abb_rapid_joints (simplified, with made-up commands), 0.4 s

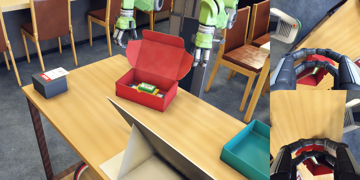R joints -2 -43 70 88 129 137 -24, 401 -183 161, 13 3 -99, -89 44 -11, 0, tips 19 -8 130, 18 5 130, -18 5 130, -18 -7 131. L joints -3 -36 59 97 123 145 -28, 397 179 160, 13 -2 -99, 88 46 11, 0, tips 19 8 130, 18 -5 130, -18 -5 130, -18 9 132. Torso joints 764. Base. Camera 1378 396 672, -74 -38 -56, -48 87 4
T_ROB_R: MoveAbsJ [-1.7,-42.7,69.6,88.4,129.4,137.2,-23.6], v10, fine, tool0;
T_ROB_R: g_MoveTo 0.0;
T_ROB_R: Set_thumb [18.5,-7.8,130.3];
T_ROB_R: Set_index [18.4,5.0,130.2];
T_ROB_R: Set_middle [-18.4,5.1,130.2];
T_ROB_R: Set_ring [-18.4,-6.8,131.2];
T_ROB_L: MoveAbsJ [-2.6,-36.4,58.7,96.9,123.2,145.0,-27.6], v10, fine, tool0;
T_ROB_L: g_MoveTo 0.0;
T_ROB_L: Set_thumb [18.6,8.3,130.3];
T_ROB_L: Set_index [18.4,-4.6,130.2];
T_ROB_L: Set_middle [-18.4,-5.0,130.0];
T_ROB_L: Set_ring [-18.4,8.5,132.0];
Set_torso [763.8];
Set_base [0.0,0.0,0.0];

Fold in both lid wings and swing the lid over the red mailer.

T_ROB_R: MoveAbsJ [-1.6,-38.8,71.3,83.6,133.7,137.6,-33.4], v80, fine, tool0;
T_ROB_R: Set_thumb [18.5,-6.4,129.4];
T_ROB_R: Set_index [18.4,1.9,128.9];
T_ROB_R: Set_middle [-18.4,4.4,128.2];
T_ROB_R: Set_ring [-18.4,-1.8,128.4];
T_ROB_L: MoveAbsJ [-2.5,-32.9,60.7,92.1,127.4,145.3,-36.9], v80, fine, tool0;
T_ROB_L: Set_thumb [18.6,6.8,129.4];
T_ROB_L: Set_index [18.4,-2.5,129.1];
T_ROB_L: Set_middle [-18.4,-2.3,129.1];
T_ROB_L: Set_ring [-18.4,2.4,129.0];
